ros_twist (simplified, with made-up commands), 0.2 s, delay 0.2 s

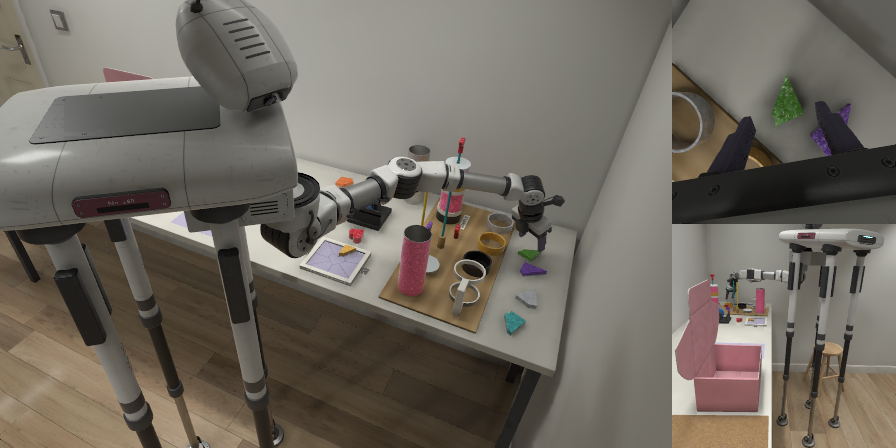R 986 144 71, 34 11 -93, 26 -97 -2, 67. Base. Camera 161 -834 1003, 17 77 -61, 98 -21 0

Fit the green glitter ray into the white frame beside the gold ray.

twist: {linear: {x: 0.004, y: -0.001, z: -0.011}, angular: {x: 0.00, y: 0.00, z: 0.00}}
gripper: {position: 0.067}
cmd_vel: {linear: {x: 0.000, y: 0.000}, angular: {z: 0.00}}
